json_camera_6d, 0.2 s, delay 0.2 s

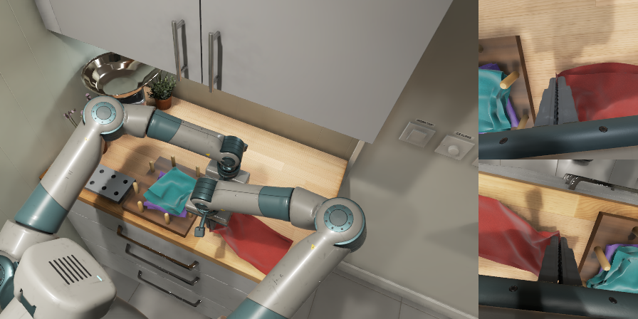R -89 208 1137, -2 47 88, -93 -33 15, 3. L -49 135 1194, -10 61 79, 93 34 -15, 2. Base. Camera 1092, 6 -61 -79
{"right": {"position": [-0.089, 0.208, 1.137], "rotation": [-0.366, 0.819, -0.442, -0.930, -0.334, 0.151], "gripper": 0.003}, "left": {"position": [-0.049, 0.135, 1.194], "rotation": [0.357, -0.717, 0.598, 0.929, 0.340, -0.148], "gripper": 0.002}, "base": [0.000, 0.000, 0.000]}

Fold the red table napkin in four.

{"right": {"position": [-0.090, 0.165, 1.108], "rotation": [-0.364, 0.858, -0.362, -0.931, -0.350, 0.106], "gripper": 0.005}, "left": {"position": [-0.055, 0.087, 1.168], "rotation": [0.350, -0.785, 0.511, 0.931, 0.352, -0.098], "gripper": 0.005}, "base": [0.000, 0.000, 0.000]}
